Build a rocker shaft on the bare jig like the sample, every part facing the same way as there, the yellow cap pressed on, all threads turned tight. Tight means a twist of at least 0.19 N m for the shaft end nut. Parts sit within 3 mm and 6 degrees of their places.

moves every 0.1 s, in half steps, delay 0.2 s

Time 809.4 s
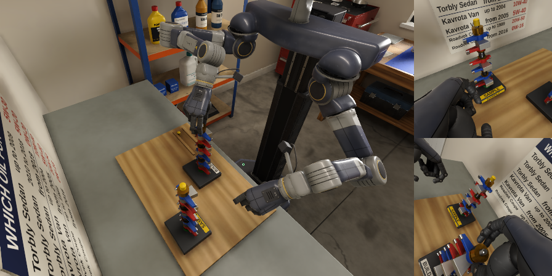C546 R497631389500600501469501405036t515521625i524572625m506572625r490541557l478541552e466589480 L533656337479588542589500545023t516480606i517427607m506456574r490459566l479461560e631648355

R502498501500406500500r500500502
R500500503500406500500r500500502l500499502
R500500503500400500500l500500502
R500500503497394500500r500500502l500500502e512518427
R502500501497390500500r500500502e517494416
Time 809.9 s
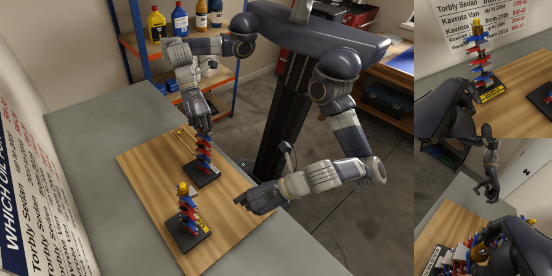C546 R497631389500600501562501422037t515521625i524573625m506573625r490541563l479539558e465606478 L533656337479588542589500545023t516480606i517427607m506456574r490459566l479461560e631648355

R502498501499388502500r500500502e526476405
R503498502500418500500
R500498503500464500500
Rr500500501
hold
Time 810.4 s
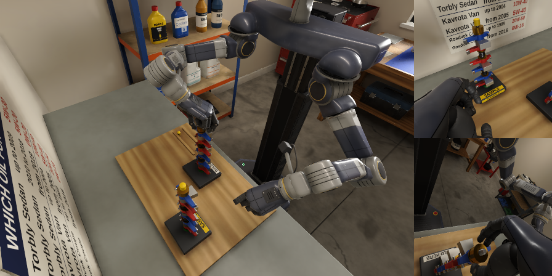C546 R497631389501600500599499488037t515521625i524573625m506573625r490541565l478539559e470604461 L533657337479588542589500545023t516480606i517427607m506456574r490459566l479461560e631648355

hold
hold
Rt500506500i500495500m500495500
hold
Rt500506500i500495500m500495500
